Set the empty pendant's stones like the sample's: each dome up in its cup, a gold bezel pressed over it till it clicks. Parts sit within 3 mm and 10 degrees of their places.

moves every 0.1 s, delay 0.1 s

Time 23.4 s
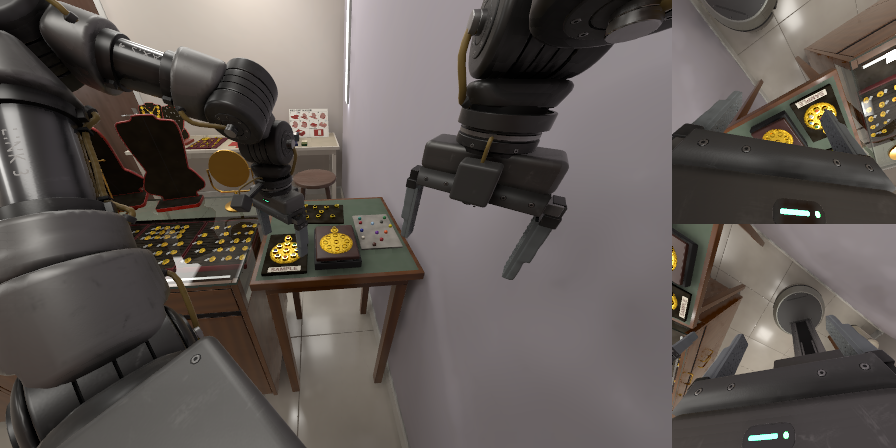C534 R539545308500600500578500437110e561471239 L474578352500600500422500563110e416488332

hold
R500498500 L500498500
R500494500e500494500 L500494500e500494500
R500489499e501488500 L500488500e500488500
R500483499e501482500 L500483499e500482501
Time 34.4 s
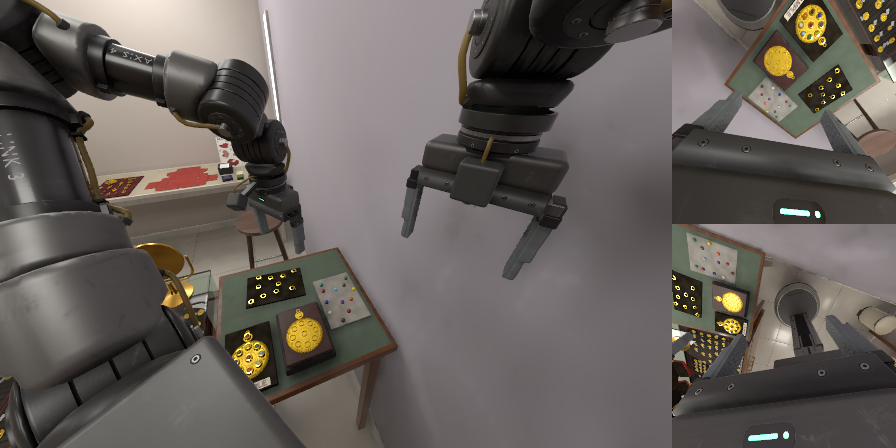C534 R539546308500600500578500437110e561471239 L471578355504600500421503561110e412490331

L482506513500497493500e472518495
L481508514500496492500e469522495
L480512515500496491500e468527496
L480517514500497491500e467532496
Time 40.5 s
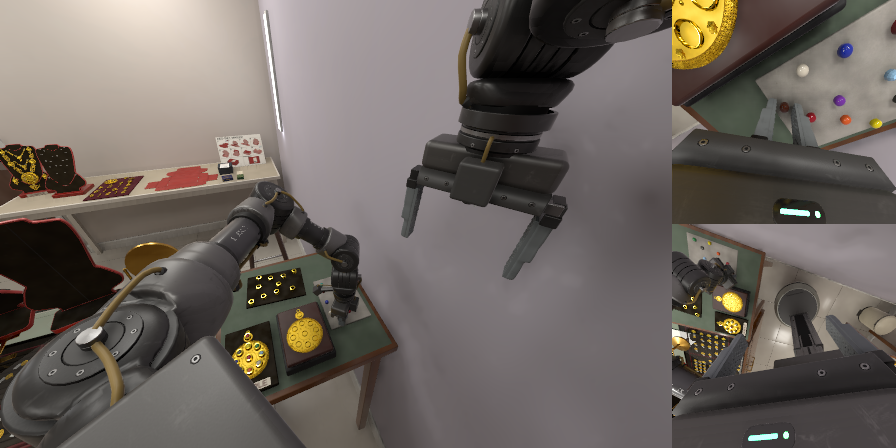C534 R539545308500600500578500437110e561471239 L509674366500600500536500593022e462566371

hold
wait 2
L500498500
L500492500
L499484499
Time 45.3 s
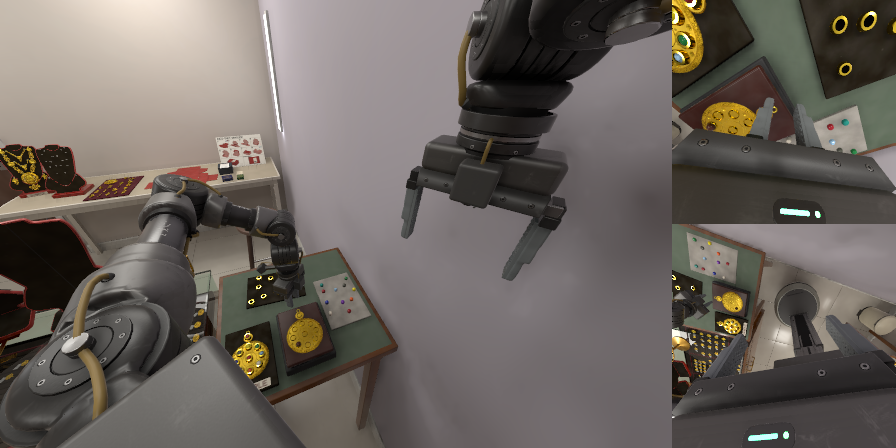C534 R539546308500600500578500437110e561471239 L466659377500600499536501593029e417557364

L488518544
L490519538
L494517527
L497514516
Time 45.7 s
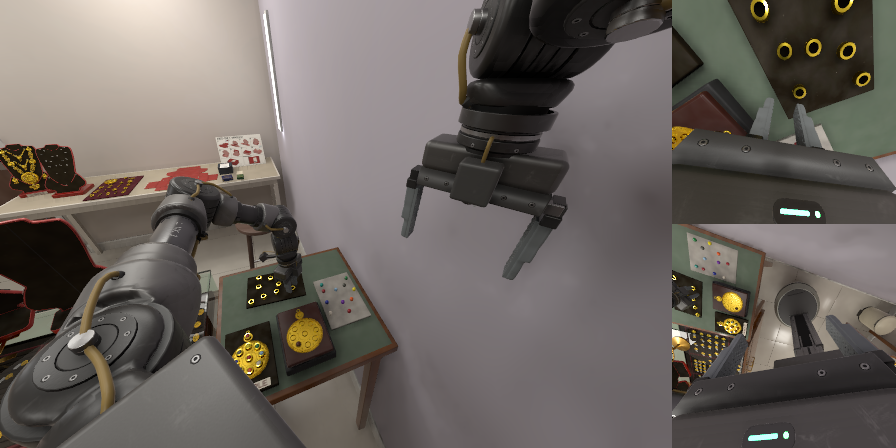C534 R539545308500600500578500437110e561471239 L461666396500600499536501593029e422561365

L499508506
hold
hold
L500499500
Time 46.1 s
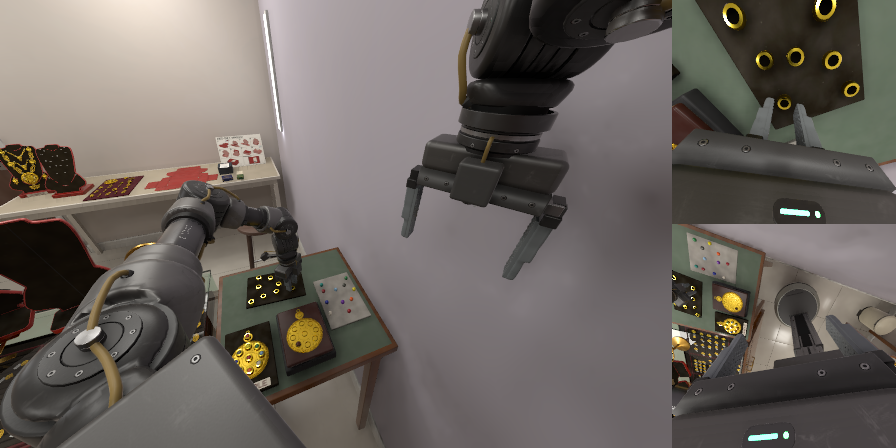C534 R539545308500600500578500437110e561471239 L461670400500600500536500593029e425563366

hold
L500503500
L500509500
L500511500
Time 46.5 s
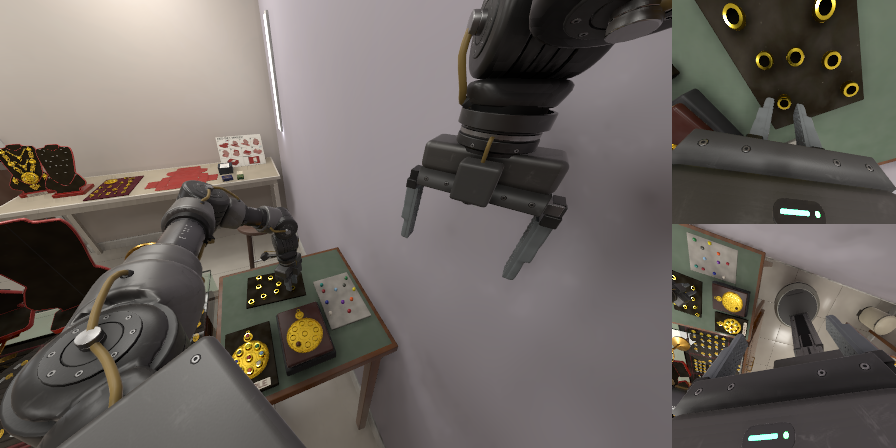C534 R539545308500600500578500437110e561471239 L461670400500600500536500593029e425563366

L500508500
L500504500
hold
hold
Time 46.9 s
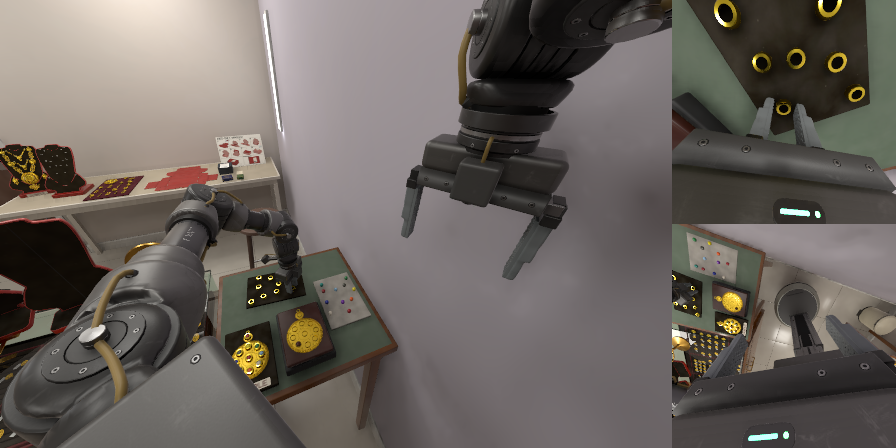C534 R539545308500600500578500437110e561471239 L460674400500600500536500593029e426565367

L500499499500500500471
hold
L500500500
hold
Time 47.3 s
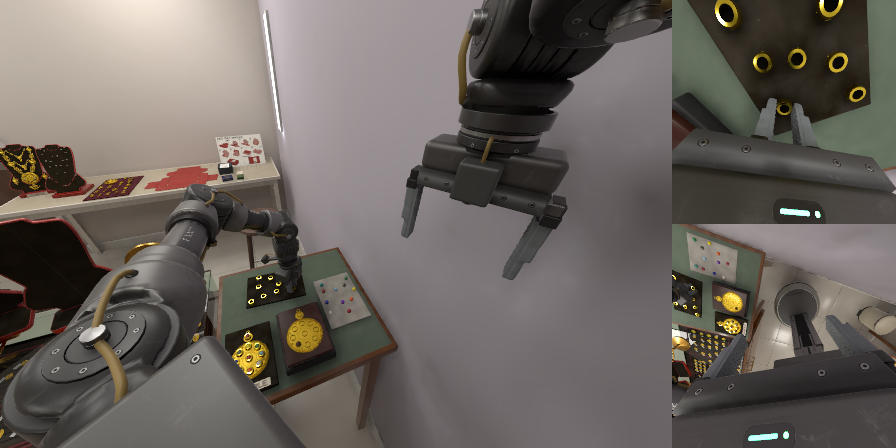C534 R539545308500600500578500437110e561471239 L460674400500600500536500593020e426565367

L500499500
L500492500
L501485498
L503479489
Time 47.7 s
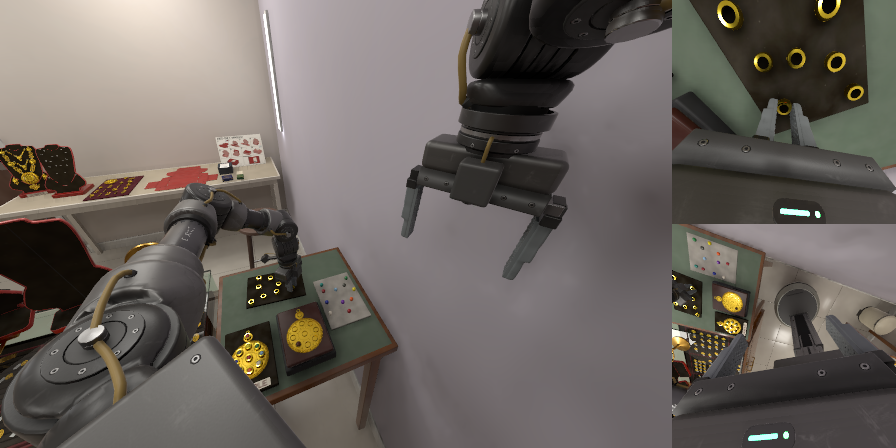C534 R539545308500600500578500437110e561471239 L460672400500600500536500593020e426565366

L505477477e487484497
L509476466
L511477457
L512481451
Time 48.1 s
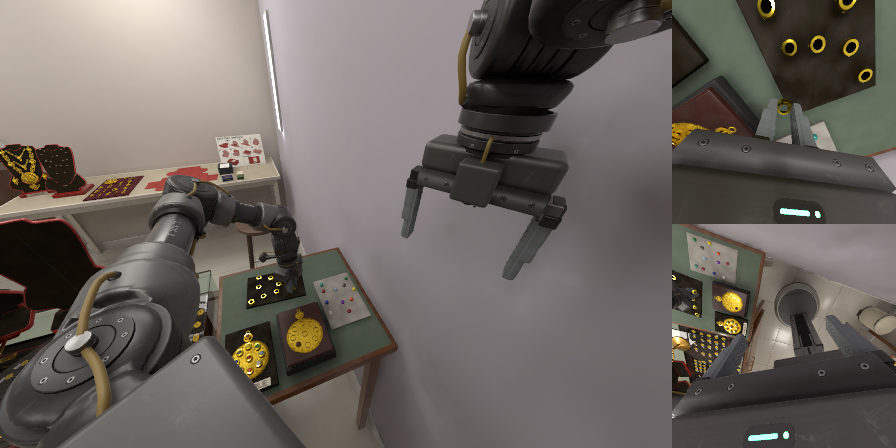C534 R539546308500600500578500437110e561471239 L463663390500600501536500593020e420559365

L513484450
L513488449
L514490449
L514493448
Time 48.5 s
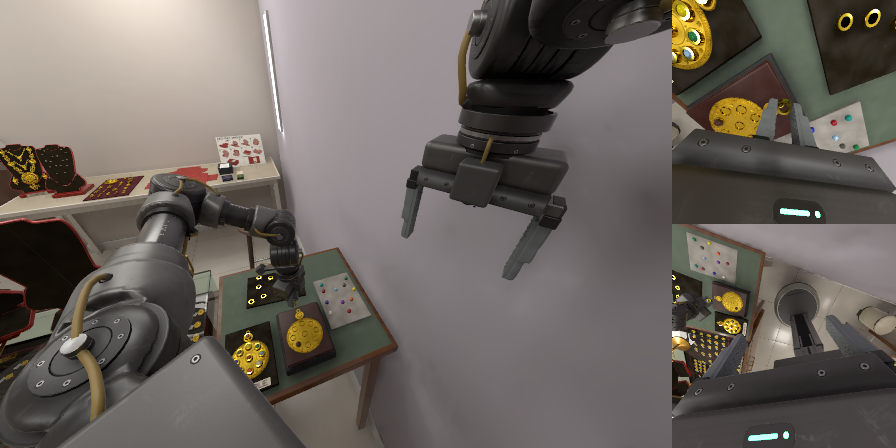C534 R539546308500600500578500437110e561471239 L468656369500600501536499593020e416557363

L513496448e515500507
L512500452e520501509
L511504457e526505509
L508507468
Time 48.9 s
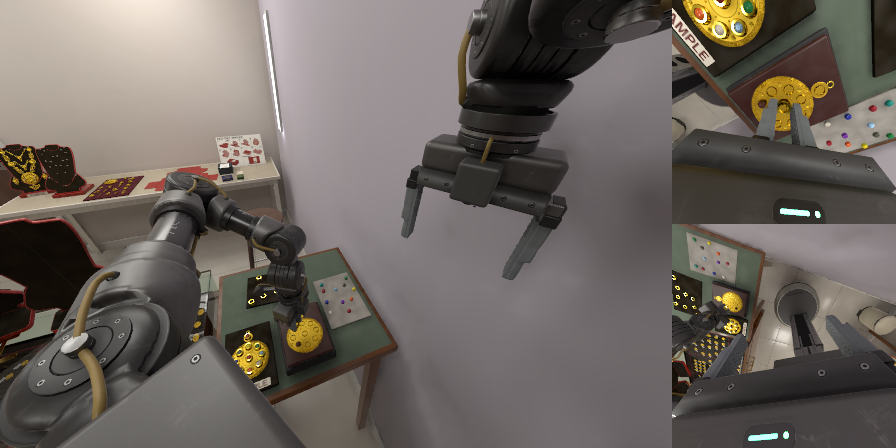C534 R539546308500600500578500437110e561472239 L473655348500600501536499593020e421557366

L505508480
L503505491
hold
hold
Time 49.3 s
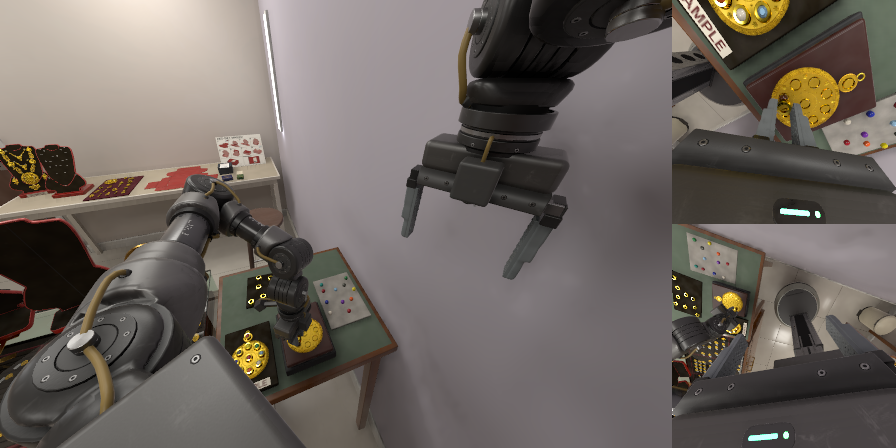C534 R539545308500600500578500437110e561471239 L475657341500600500536500593020e429560368

hold
hold
L500507500
L500514500
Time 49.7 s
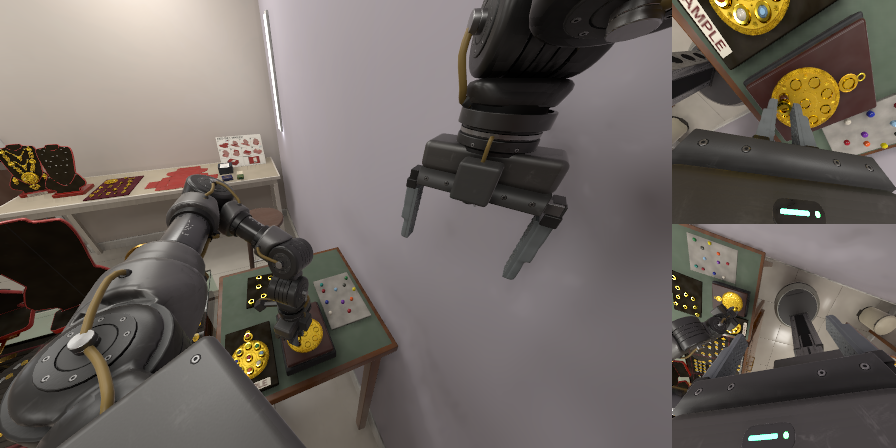C534 R539545308500600500578500437110e561471239 L475658341500600500536500593020e429560368

L499514500
L500510500
L500506499
L500503499500500500510
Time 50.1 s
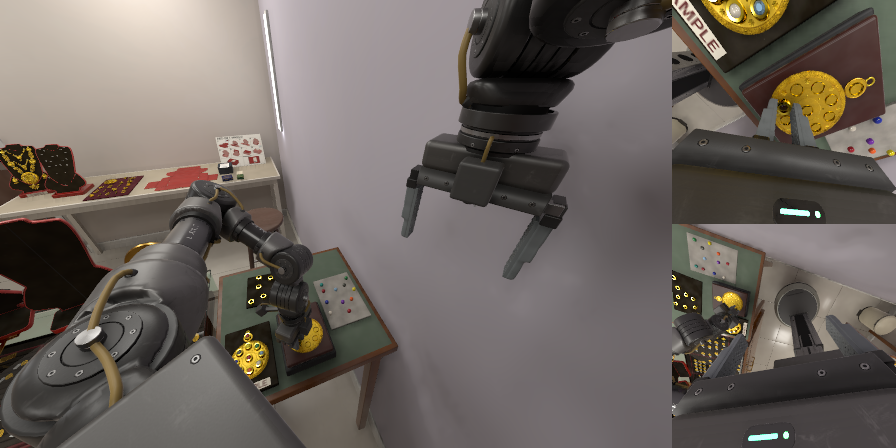C534 R539545308500600500578500437110e561471239 L475663341500600500536500593020e429563367

L500501500500500500505
hold
hold
hold
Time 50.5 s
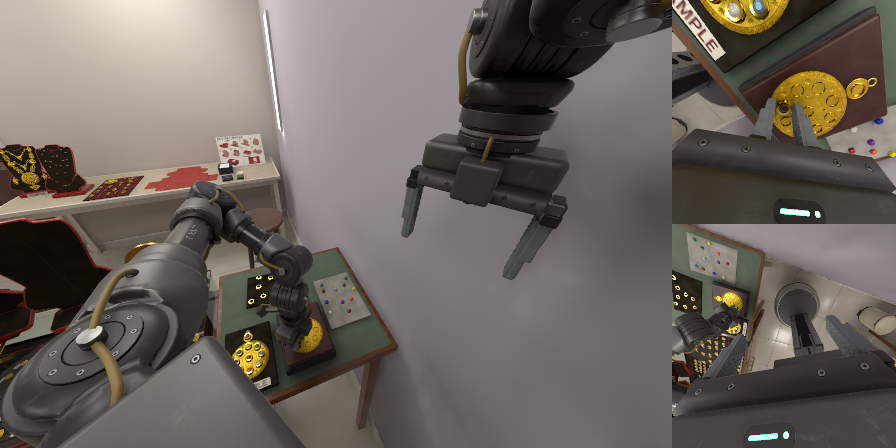C534 R539545308500600500578500437110e561471239 L475663341500600500536500593025e429564368

hold
L500499499
L500494499
L500489500
L500490500
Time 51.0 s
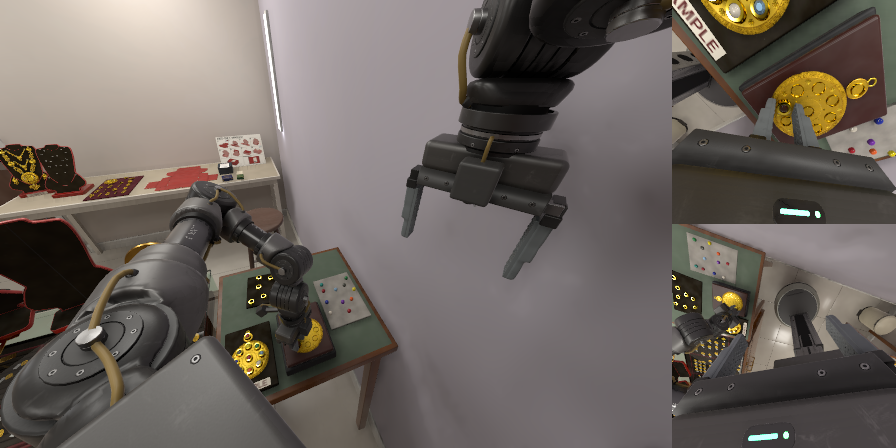C534 R539545308500600500578500437110e561471239 L475663341500600500536500593025e429564367

L501496500500500500488
L500501499
L500503500
L500504500
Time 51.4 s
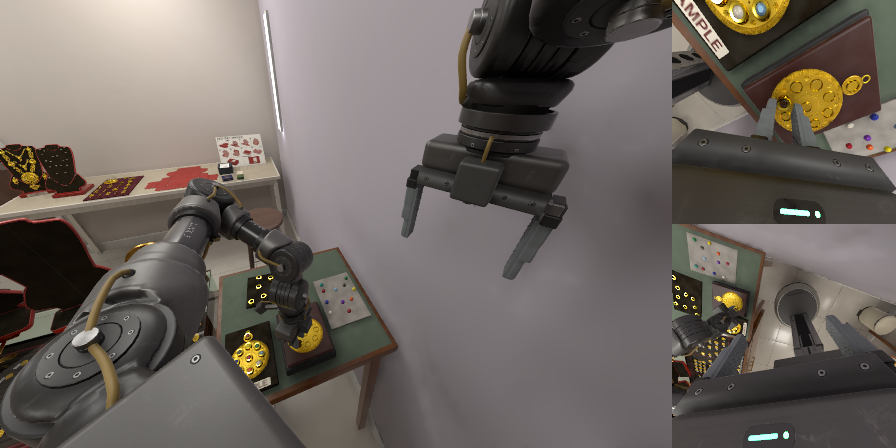C534 R539545308500600500578500437110e561471239 L475660341500600500536500593015e429562368

L500505500
L500507499
L500509500
L500511500
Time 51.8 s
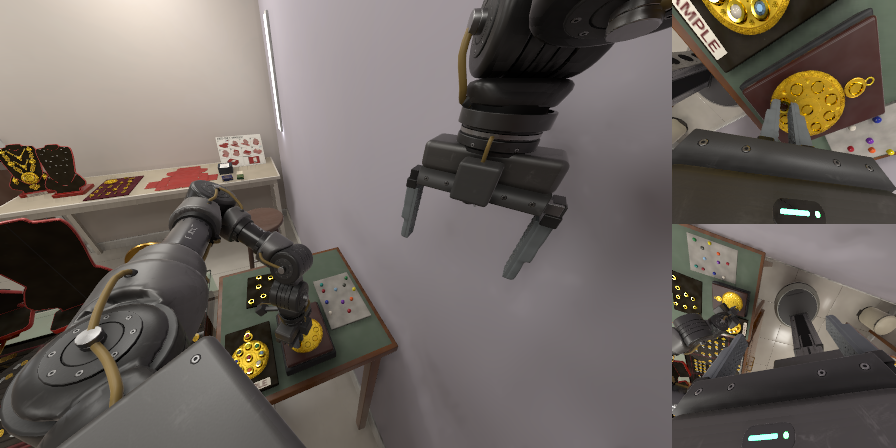C534 R539545308500600500578500437110e561471239 L475662341500600500536500593013e429563368

L500514500
L500514499
hold
hold
